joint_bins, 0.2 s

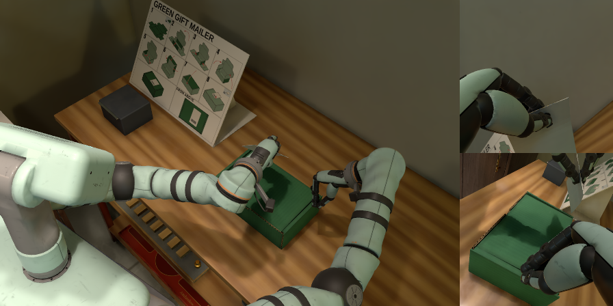R joints 63 38 -22 57 135 -126 -5, 552 -217 958, -34 5 -94, 21 98 -2, 0, tips 12 34 104, 18 41 105, 3 41 105. L joints 64 2 -51 88 8 -112 98, 572 -79 1031, 65 15 -74, -75 -1 -66, 0, tips 14 -37 104, 17 -44 105, 4 -44 103. Torso joints 251. Base. Camera -62 -415 1865, 52 38 -76, 58 -81 -1

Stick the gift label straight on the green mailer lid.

128 127 128 129 126 131 130 1 128 128 128 128 128 128 128 128 128 124 146 125 143 132 163 129 0 128 128 128 128 128 128 128 128 128 128 128 128 128
